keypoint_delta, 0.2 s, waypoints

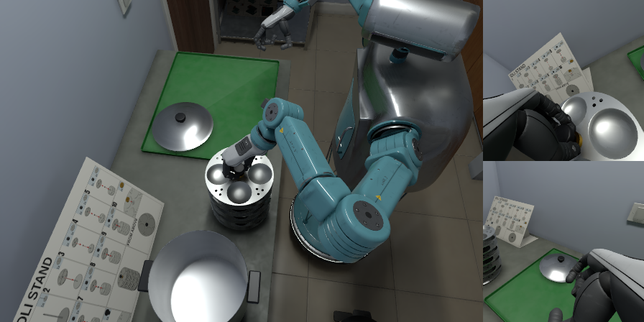R 87 730 851, 2 84 -54, -100 0 -3, 29, tips 17 17 107, 16 77 108, 6 44 74. L -25 758 428, 0 100 -1, 93 0 36, 13, tips 16 -28 124, 25 -56 126, 3 -55 125. Base. Camera 989, -2 86 52, 100 2 0

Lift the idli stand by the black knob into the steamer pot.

R500500500t500500500i500500500m500500499 L500493501489500495512500505t501475492i495518493m501508496 B500500500
